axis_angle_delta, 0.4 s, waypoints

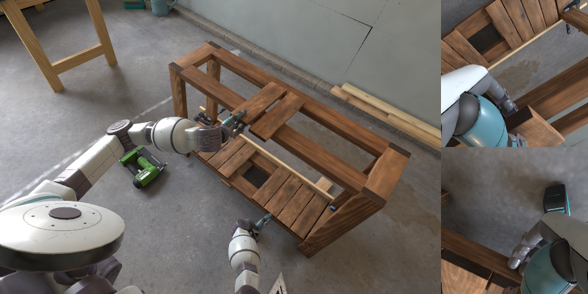R 990 -252 150, 98 -20 -1, -1 -2 -100, 30, tips 22 32 153, 30 83 155, 6 82 155. L 977 47 810, 99 2 14, -14 0 99, 13, tips 21 -40 153, 29 -74 154, 5 -74 153. Base. Camera 337 -342 1585, 47 36 -80, 67 -74 6

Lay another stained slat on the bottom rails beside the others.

right position: 0.1 0.0 0.0; rotation: -0.02 -0.84 -0.54 0.2; gripper: 3.2; thumb: 0.0 0.0 0.0; index: 0.0 0.0 0.0; middle: -0.1 0.4 0.1
left position: -5.7 0.0 0.4; rotation: 0.02 -1.00 0.01 17.4; gripper: 0.1; thumb: 0.3 -3.1 -1.2; index: 0.0 1.8 -0.7; middle: 0.1 0.9 -0.2
